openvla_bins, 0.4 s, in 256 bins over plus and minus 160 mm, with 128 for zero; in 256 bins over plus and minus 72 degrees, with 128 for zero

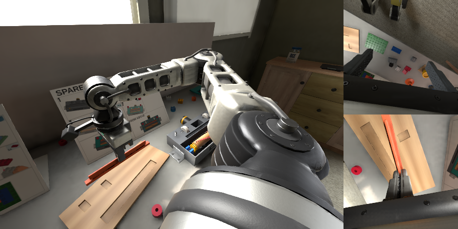R -155 125 415, -1 82 57, -72 -40 57, 3. L -269 179 -65, 0 82 57, -51 49 -71, 110. Base. Head -59 35. Camera 455, 0 -82 -57

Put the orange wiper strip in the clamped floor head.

190 102 165 128 129 128 0 128 128 128 128 128 128 255 128 128 128 128 128
